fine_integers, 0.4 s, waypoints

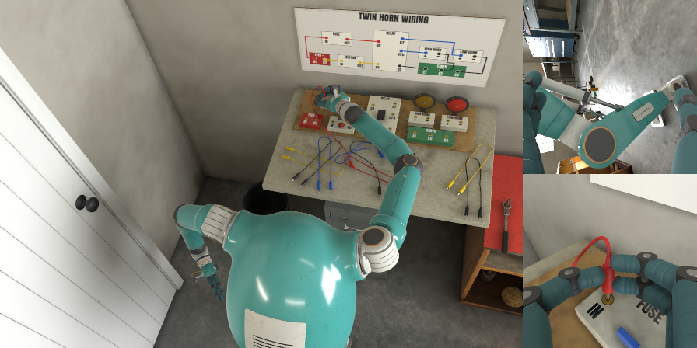R 779 83 923, 69 66 -31, 71 -70 7, 5, tips 0 -13 130, 12 9 132, -12 9 131. L 23 370 455, -68 -63 -38, 25 29 -93, 126, tips 0 75 145, 12 -74 147, -12 -74 147. Base. Camera -509 -291 2340, 50 29 -82, 29 -94 -16
77943,8306,92252,-20727,-9204,-15402,521,0,-1319,13007,1151,915,13175,-1151,908,13141,2349,36986,45511,-8634,-21065,13887,12610,0,7515,14544,1152,-7405,14655,-1152,-7405,14655,0,0,0

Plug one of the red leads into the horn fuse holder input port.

77294,7690,91852,-20843,-9211,-15466,0,0,-819,12707,1152,495,12958,-1152,458,12920,2464,36964,45515,-8739,-20967,13948,12610,0,7515,14544,1152,-7406,14654,-1152,-7406,14654,22,39,-4
